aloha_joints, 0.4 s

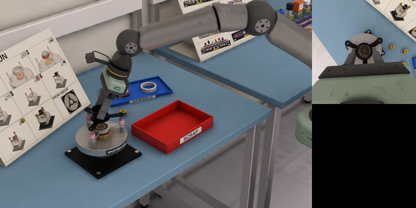R joints 27 48 -9 55 9 51 -6, 694 -396 1022, 38 -22 -90, -50 -87 0, 48. Torso joints 494. Base. Camera 1445 669 1810, -58 -63 -51, -73 68 -2
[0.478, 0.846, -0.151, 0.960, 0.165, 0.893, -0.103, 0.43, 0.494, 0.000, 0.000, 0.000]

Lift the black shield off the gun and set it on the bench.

[0.440, 0.858, -0.168, 0.759, 0.146, 1.080, -0.036, 0.34, 0.494, 0.000, 0.000, 0.000]
